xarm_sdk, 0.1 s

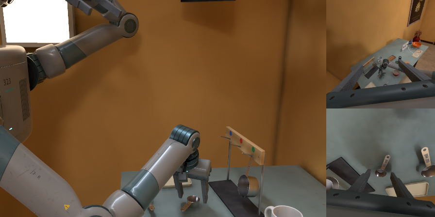R 661 18 841, 17 38 -91, -91 40 0, 73. L 373 128 1431, 72 -48 -50, -55 -83 0, 128. Camera 524 -894 1371, 4 97 -24, 100 -4 1
right.set_servo_cartesian([661.0, 17.9, 841.5, 180.0, 24.6, -113.9])
right.set_gripper_position(483)
left.set_servo_cartesian([372.6, 128.4, 1431.2, 179.9, -60.1, -33.3])
left.set_gripper_position(850)

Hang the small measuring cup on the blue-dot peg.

right.set_servo_cartesian([664.2, 25.4, 823.5, 180.0, 24.7, -114.1])
left.set_servo_cartesian([372.6, 128.2, 1431.2, 180.0, -60.1, -33.4])
